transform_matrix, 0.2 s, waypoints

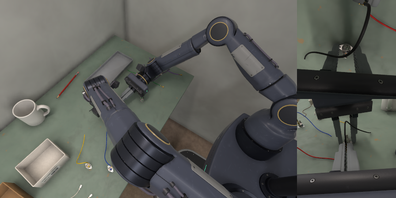R 613 -8 903, 21 95 -24, 98 -21 0, 2. L 632 80 864, 0 -1 -100, -100 8 0, 26. Camera 359 269 1548, 21 -47 -86, -84 -53 8
right matrix: 0.053 0.977 0.206 0.613 0.233 -0.213 0.949 -0.008 0.971 -0.003 -0.239 0.903; gripper: 0.002
left matrix: -0.080 -0.997 0.002 0.632 -0.997 0.080 -0.008 0.080 0.007 -0.003 -1.000 0.864; gripper: 0.026

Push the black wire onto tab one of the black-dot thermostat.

right matrix: 0.054 0.977 0.206 0.613 0.233 -0.213 0.949 -0.008 0.971 -0.003 -0.239 0.903; gripper: 0.000
left matrix: -0.078 -0.997 -0.009 0.632 -0.988 0.079 -0.131 0.081 0.131 -0.001 -0.991 0.865
